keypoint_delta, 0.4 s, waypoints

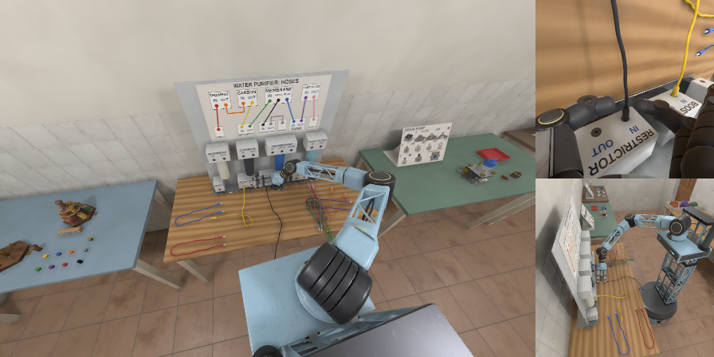R 5 1016 767, -55 84 4, -83 -54 -14, 27, tips 0 -26 158, 30 123 159, 0 24 160, -30 124 158. Base. Head -16 50. Camera 1892, 0 77 64, 100 0 0

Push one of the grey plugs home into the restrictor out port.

R538472440542511520546526557t500501500i500502498m500500499r500501499 B500500500
